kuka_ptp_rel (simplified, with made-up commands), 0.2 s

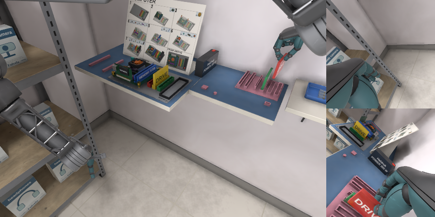R joints -8 53 22 70 89 -83 -98, 398 -615 1031, 13 -7 -99, 45 89 0, 3, tips 15 38 124, 23 57 125, 5 55 125, -10 43 55. L joints -9 7 -83 44 -48 -63 145, 75 111 632, -1 0 -100, -88 -48 1, 96, tips 15 12 123, 21 -106 124, 4 -106 125, -13 -107 122. Torso joints 577. Camera -371 -267 1364, 76 11 -64, 15 -99 0

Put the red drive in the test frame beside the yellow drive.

R: PTP_REL {A1 -4.02, A2 -0.58, A3 3.10, A4 7.68, A5 -0.15, A6 -0.14, A7 5.24}
R: GRIP(0.0)
R: SET_thumb({thumb_x -1.0, thumb_y -1.1, thumb_z 1.1})
L: PTP_REL {A1 0.01, A2 0.05, A3 0.01, A4 0.07, A5 0.01, A6 -0.01, A7 -0.03}
